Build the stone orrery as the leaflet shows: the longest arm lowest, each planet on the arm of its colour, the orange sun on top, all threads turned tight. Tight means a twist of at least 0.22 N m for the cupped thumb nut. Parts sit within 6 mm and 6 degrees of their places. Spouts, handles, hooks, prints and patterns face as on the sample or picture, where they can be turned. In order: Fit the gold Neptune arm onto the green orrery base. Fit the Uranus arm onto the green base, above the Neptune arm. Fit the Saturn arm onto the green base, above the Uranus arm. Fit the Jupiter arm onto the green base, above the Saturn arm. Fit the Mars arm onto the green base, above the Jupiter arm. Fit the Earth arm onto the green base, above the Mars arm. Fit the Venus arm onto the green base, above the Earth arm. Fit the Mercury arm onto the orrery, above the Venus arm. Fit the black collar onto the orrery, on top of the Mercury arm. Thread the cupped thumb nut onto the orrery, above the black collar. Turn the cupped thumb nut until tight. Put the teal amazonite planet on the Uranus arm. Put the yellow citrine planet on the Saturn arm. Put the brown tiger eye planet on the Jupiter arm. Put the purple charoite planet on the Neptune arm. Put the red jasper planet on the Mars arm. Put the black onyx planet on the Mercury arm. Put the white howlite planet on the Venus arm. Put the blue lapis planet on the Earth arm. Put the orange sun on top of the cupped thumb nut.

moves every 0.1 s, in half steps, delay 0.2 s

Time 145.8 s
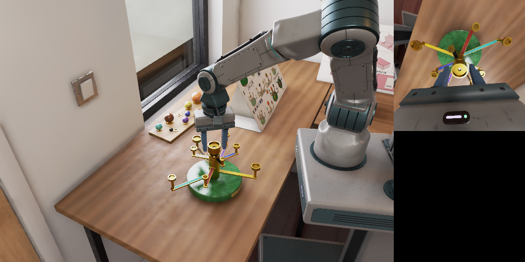C535 R505654442500600500407500463048e564545402

R500500500500384500500
R501498502500384500500e505476552
R501498502500382500500
R499500498500382500500
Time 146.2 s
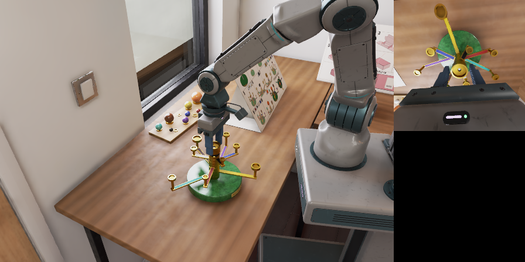C535 R505654442500600500468500405048e566539413

R500500500500384500500e504488538
R500500500500384500500
R500500500500384500500
R500500500500384500500
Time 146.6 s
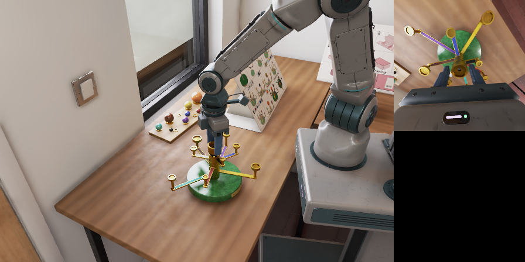C535 R505654442500600500552500414048e566536422

R500500500500384500500
R500500500500384500500e500496523
R500498500500384500500
R500500500500382500500
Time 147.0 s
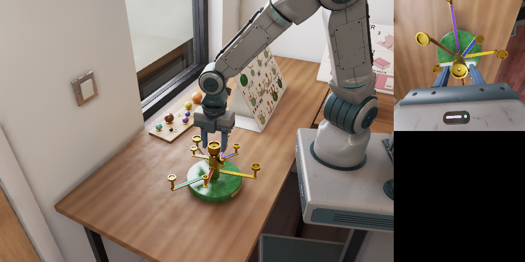C535 R505654442500600500599500484048e567534429

R501500502500388500500
R500500500500410500500
R500500500500436500500
R500500500500466500500
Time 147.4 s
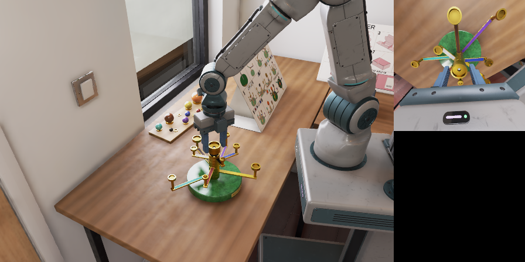C535 R505654442501600500578499562048e567533434

hold
hold
R500500500500502500460
R500500500500500500460
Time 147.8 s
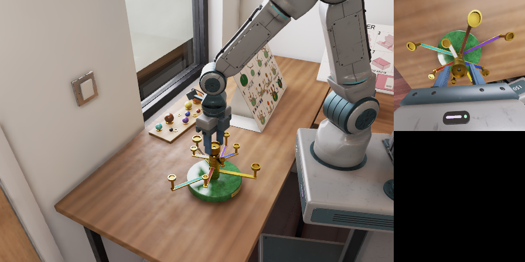C535 R505654442501600500563499578048e567533435

R500500500500500500460
R500500500500500500490
R500500500500504500490e500500492
R500500500500522500490e501500489
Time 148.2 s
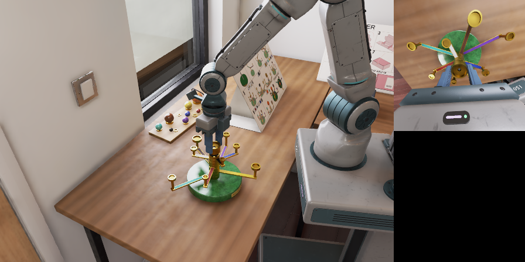C535 R505654442501600500563500578038e567533435

R500500500500546500500
R500500500500578500500
R500500500500604500500
R500500500500614500500e500502475
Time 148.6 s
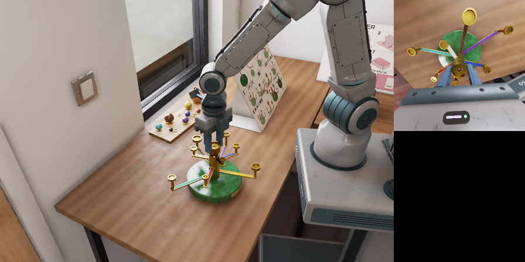C535 R505654442501600500580499560038e567534432

R500500500500616500500
R500500500500616500500
R500500500500618500500e500506469
R500500500500618500500
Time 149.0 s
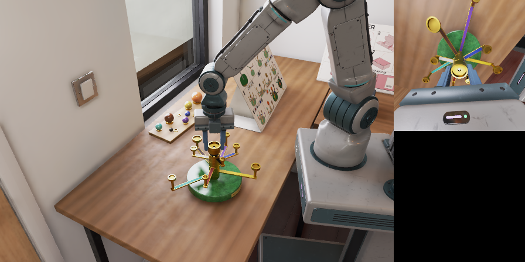C535 R505654442501600500598499481038e566534428

R500500500500616500500
R500500500500616500500e498510461
R501500502500618500500
R501500502500618500500
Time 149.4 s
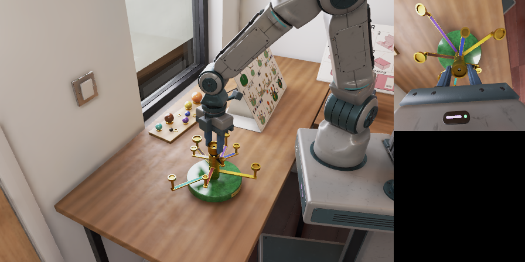C535 R505654442500600500549500413038e566536420

R501500502502616499500e495518450
R501500502502616499500
R501500502502618499500e493528440
R501500502502618499500
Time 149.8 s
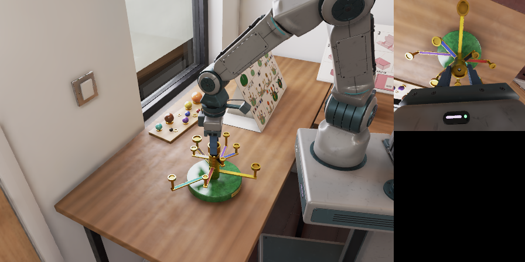C535 R505654441500600500465500406038e565540410

R501500502502616499500e490538437
R501500504502616499500
R501500504502618499500e488546437
R501500504500618500500
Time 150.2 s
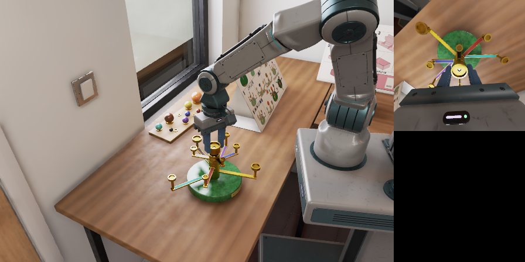C535 R504654441500600500406500466038e563547398

R501500504500618500500e484554440
R501500504502618499500
R503500503501614498500
R503500503500592500500
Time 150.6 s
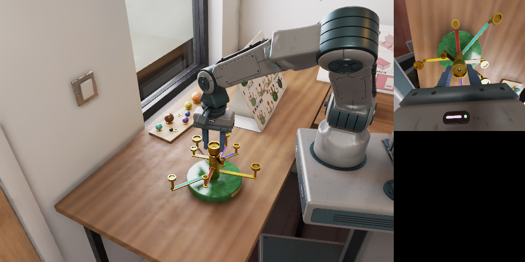C535 R504654441500600500413500550038e561558386

R503500503500564500500
R502500501501534498500
R502500501501514498500
hold
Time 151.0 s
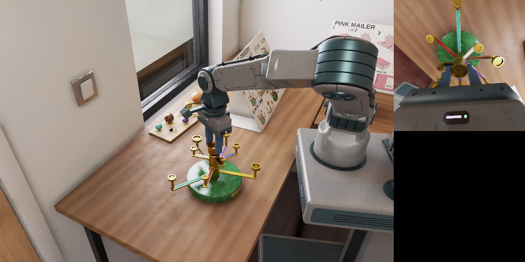C535 R504654441500600500455500589038e559564381

hold
R502500501500502500512
hold
hold
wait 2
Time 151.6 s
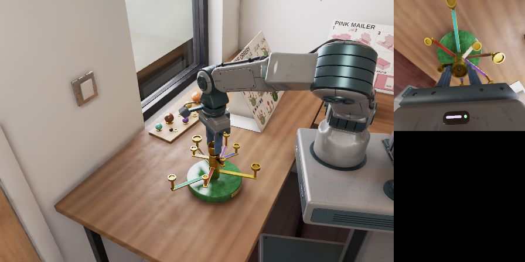C535 R504654441500600500457500590038e559564380

hold
R500498500
R500488500e503502497
R501472502e508496498
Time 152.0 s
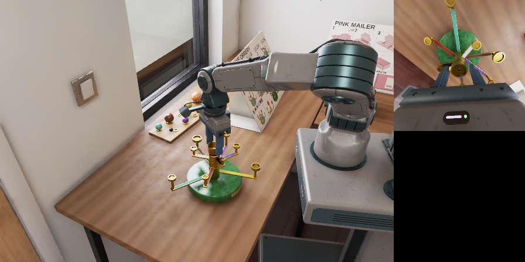C535 R505654442500600500457500590050e559564380

R497452505
R491440513500496500500
R476448535500484500500
R459464558500470500492
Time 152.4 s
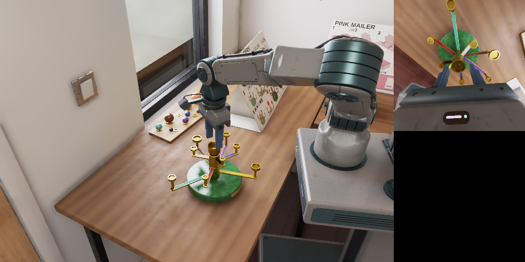C535 R504645443500600500456500590050e561561381

R444484579500452500500
R436498587500438500500
R436508587500430500500e427496585
R439514584500426500500e433504582
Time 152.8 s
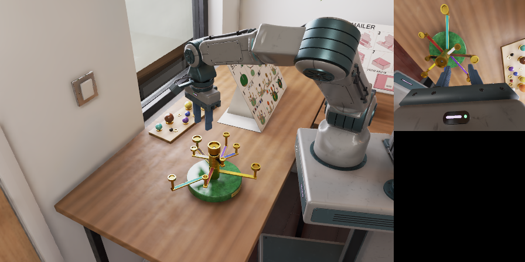C535 R493640458500600500430500571042e550556396

R443518581500422500500e441506582
R444522579501420502500e445510583
R446524576501418502500e449514580
R447526574500418500500e452520579
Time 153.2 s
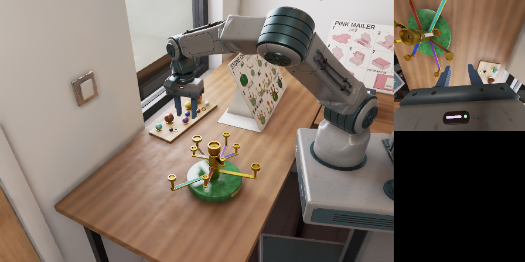C535 R480644475501600500402501522042e536558414

R447530574500418500500e453526581
R448532576501420502500e455532580
R446536576501422502500e457540582
R446542576500424500500e458548585
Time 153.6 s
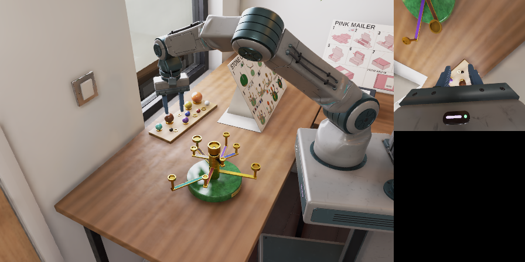C535 R469651491501600501407501462042e526564431

R446550576500430500500e458558585
R448554576501438502500e462564582
R456556561499452502500
R467554546501466502500
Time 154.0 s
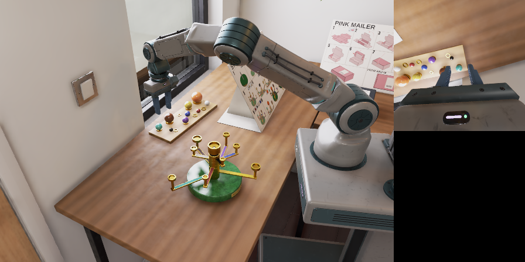C535 R457661508501600500439501421042e517576449

R480544526501482502500
R490532511500494500500
R497516503
hold
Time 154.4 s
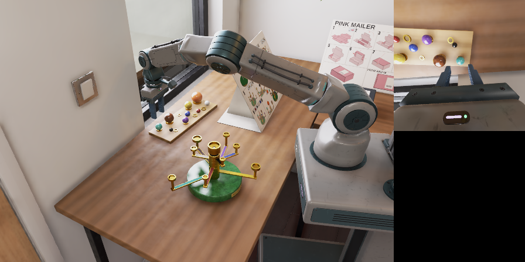C535 R452671514501600500452500412042e514585458

R500500500
hold
R500502500
R499514498
R501530496
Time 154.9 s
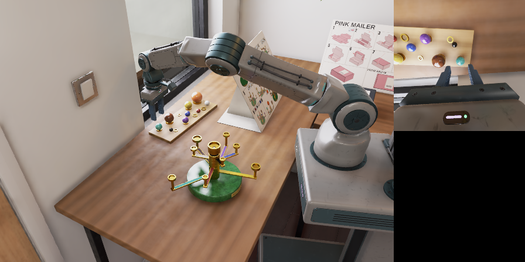C535 R452671515501600500452500412042e513586458

R501548496
R499558496
R499548498
R500528500
